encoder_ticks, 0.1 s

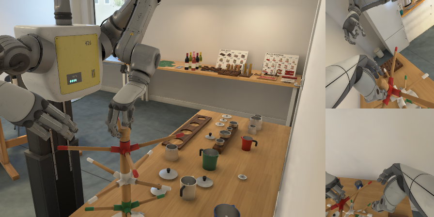R joints -20 80 30 111 -70 56 -155, 462 -402 492, 5 64 -77, 100 -8 -1, 58, tips 13 14 134, 26 88 136, 7 88 135, -11 43 71. L joints 132 20 -117 114 144 -3 -19, 455 -171 396, -1 0 -100, 1 100 0, 42, tips 14 -21 134, 26 -79 135, 6 -79 135, -11 -44 69. Torso joints 903. Base. Camera 905 -744 727, -45 83 -34, 87 49 2
1823,2962,2390,3309,1247,2688,281,58,13,14,134,26,88,136,7,88,135,-11,43,71,3547,2275,721,3341,3692,2014,1831,42,14,-21,134,26,-79,135,6,-79,135,-11,-44,69,903,0,0,2048

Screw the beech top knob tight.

1828,2968,2382,3309,1245,2683,287,58,12,14,134,26,88,136,7,88,135,-11,43,71,3602,2242,673,3357,3740,2085,1879,41,14,-22,134,26,-79,135,6,-78,135,-11,-44,68,903,0,0,2048
